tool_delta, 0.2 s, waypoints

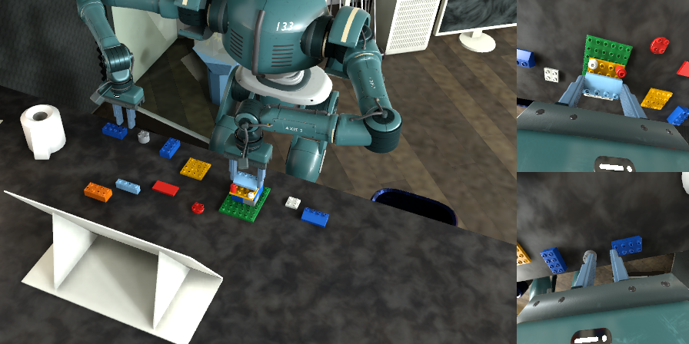R -324 1096 1297, 0 100 0, -93 0 37, 27. L 19 1090 1080, 0 100 0, -93 0 37, 62. Base. Camera 1169, 3 70 71, 100 -4 0

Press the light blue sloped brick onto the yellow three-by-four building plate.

R490539510500500500500 L500500500500500500490 B500500500
